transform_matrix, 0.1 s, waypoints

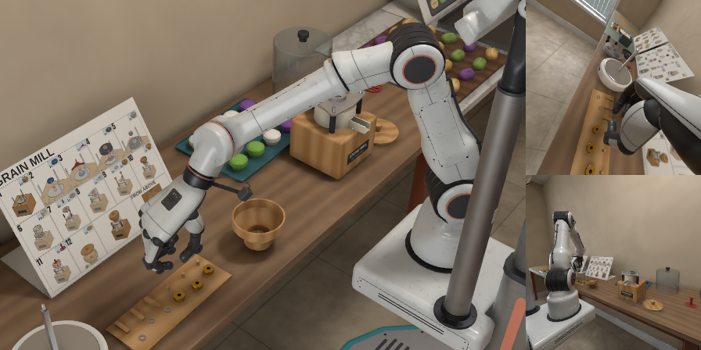R 434 484 126, 0 -2 -100, 23 97 -2, 6, tips 24 47 155, 25 87 157, 9 62 105, -14 57 94, -30 55 85. Base. Camera -419 1211 1275, 50 -59 -63, -76 -65 1
matrix: -0.974 0.226 0.004 0.434 0.226 0.974 -0.019 0.484 -0.008 -0.017 -1.000 0.126; gripper: 0.006; thumb: 0.024 0.047 0.155; index: 0.025 0.087 0.157; middle: 0.009 0.062 0.105; ring: -0.014 0.057 0.094; little: -0.030 0.055 0.085
base: 0.000 0.000 0.000

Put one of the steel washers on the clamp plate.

matrix: -1.000 -0.005 0.005 0.427 -0.005 1.000 0.005 0.559 -0.005 0.005 -1.000 0.101; index: 0.025 0.086 0.157; middle: 0.009 0.062 0.106; ring: -0.014 0.058 0.093
base: 0.001 0.000 0.000
